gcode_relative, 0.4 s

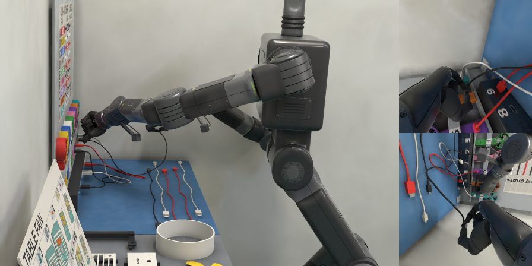R 405 -304 125, 44 -62 -64, 82 58 0, 6, tips 19 32 107, 18 60 107, 7 46 62, -10 44 56, -22 42 51. L 639 -180 104, 77 6 -64, -12 99 -5, 2, tips 19 -35 106, 19 -59 107, 7 -45 62, -10 -44 56, -22 -42 51. Base. Camera 197 1695 601, 3 -97 -23, -100 -4 6

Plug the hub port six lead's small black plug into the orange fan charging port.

T1 G91 G1 X0.0 Y0.0 Z0.0 A0.0 B0.0 C0.0 S0.0
T2 G91 G1 X2.6 Y2.3 Z-3.9 A-3.5 B-0.4 C0.1 S0.3
